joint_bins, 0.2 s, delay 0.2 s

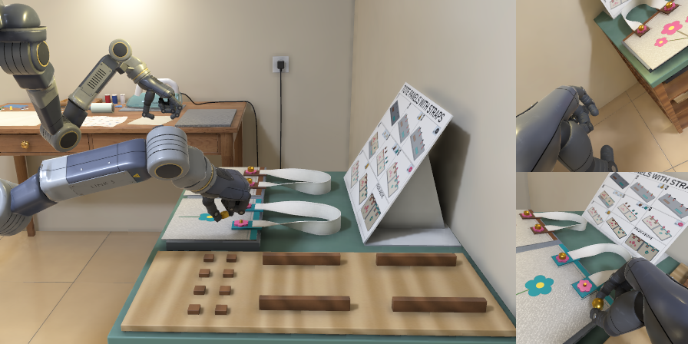R joints 34 52 -39 60 72 -73 -27, 623 -181 77, -8 41 -91, 84 52 16, 5, tips 15 32 124, 16 59 125, 7 45 63, -10 43 56, -22 42 50. L joints 87 38 -41 112 51 -102 -17, 375 439 127, 0 0 -100, -100 0 0, 30, tips 16 -16 107, 16 -78 108, 6 -44 74, -10 -40 66, -21 -39 60. Torso joints 531. Base. Camera 731 -1160 473, -4 95 -30, 100 4 -1

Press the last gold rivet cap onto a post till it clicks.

115 136 133 106 132 132 146 0 128 128 128 128 128 128 128 128 128 128 128 128 128 128 128 128 128 128 128 128 128 128 80 128 128 128 128 128 128 128 128 128 128 128 128 128 128 128 128 128 128 128
